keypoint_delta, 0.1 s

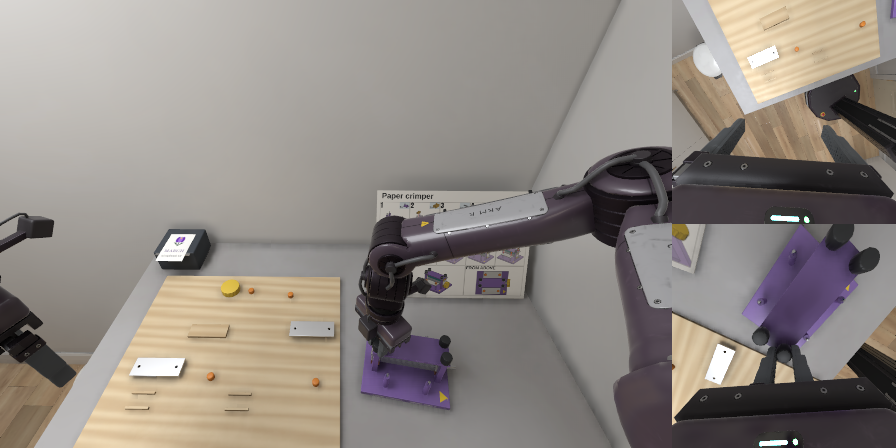R 88 617 345, 0 100 0, 54 0 -84, 21. L -385 385 203, 0 100 0, 89 -1 -45, 110. Base. Camera 735, 0 64 77, 100 0 0

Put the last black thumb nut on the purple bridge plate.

R500502501520499497479499502 L500499500 B500500500
